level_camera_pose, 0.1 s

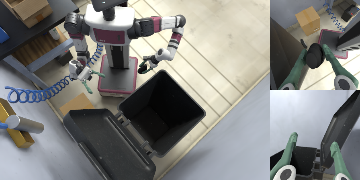R -180 984 358, 72 -29 -63, -60 20 -77, 100. L 107 1267 584, -59 78 -18, -37 -7 93, 43. Camera 2014, 4 95 31, 100 -4 0
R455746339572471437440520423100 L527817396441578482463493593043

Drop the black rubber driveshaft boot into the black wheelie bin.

L523805388437575481461490592034
